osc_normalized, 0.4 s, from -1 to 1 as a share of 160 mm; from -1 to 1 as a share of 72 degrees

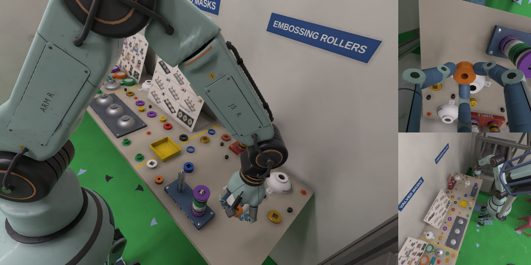R 340 -304 165, 1 -2 -100, 31 95 -1, 27, tips 0 -22 146, 19 11 147, -19 10 146. Base. Camera 24 -400 678, 57 51 -65, 73 -67 11

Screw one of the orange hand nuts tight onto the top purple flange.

[-0.116, 0.513, 0.053, 0.000, -0.002, 0.176, 0.82, 0.000, 0.000, 0.000, 0.000, 0.000, 0.000, 0.000, 0.000, 0.000, 0.000, 0.000, 0.000]
